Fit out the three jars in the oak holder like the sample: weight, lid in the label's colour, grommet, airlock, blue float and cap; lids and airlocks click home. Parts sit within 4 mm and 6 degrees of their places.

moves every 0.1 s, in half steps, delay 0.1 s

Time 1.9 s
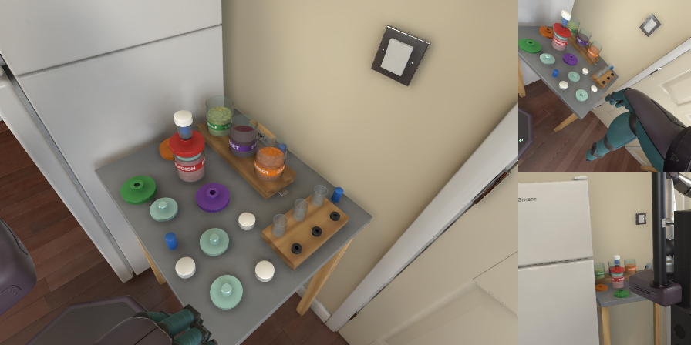C548 R478589261500600500557500582096t515488623i521606624m504606625r487607622l472604602e424495301

hold
Rm500498500
Ri498500500m500481499r500489501l500498501
Ri496500500m500456485r500458494l502476507
Ri495500500m502446462r502437467l506446496
Rm502461457r503451448l507440468
Ri498500500m502484470l505463455
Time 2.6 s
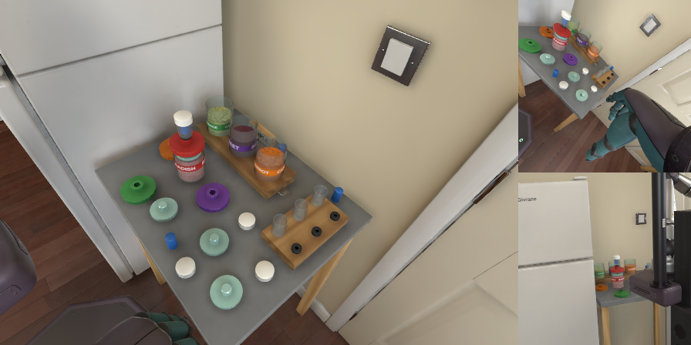C548 R478589261500600500557500582073t515488623i516604624m505548590r489542589l477548596e424495301

Rl501490466
Rm500499494
Rt500501500i500499500m500500496r500501495l500501494
R503502510t500512501i500489501m500500497
R510506527500502500500t500515501i500487501
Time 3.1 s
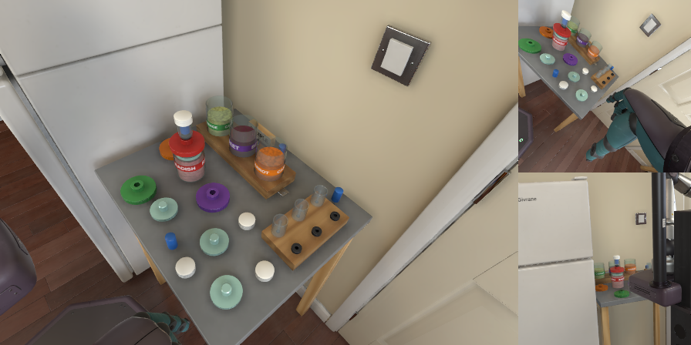C548 R478589262500600500557500582066t515492624i515601625m506544575r490540567l478539560e423495301

R519516549500504500500t500514501i500485501
R524530567500506500500t500513500i500486500
R528544574500508500500t500513500i500487500
R530554577500510500500t500512500i500489500
R529560576500510500500t501518498i501484498m500500498r500500499l500501499
